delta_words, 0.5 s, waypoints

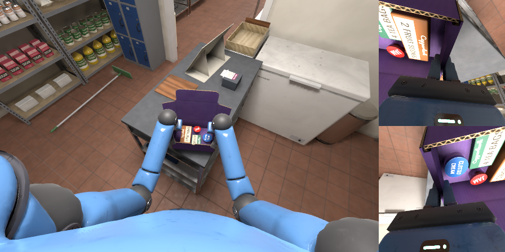R 139 729 443, 4 93 37, -99 0 10, 13. L -79 728 465, 4 93 37, -99 0 10, 13. Base. Camera 837, 0 83 55, 100 0 0

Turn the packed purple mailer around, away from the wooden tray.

R right 0 cw 1 close 13 L right 2 up 1 cw 1 close 13 B532377626
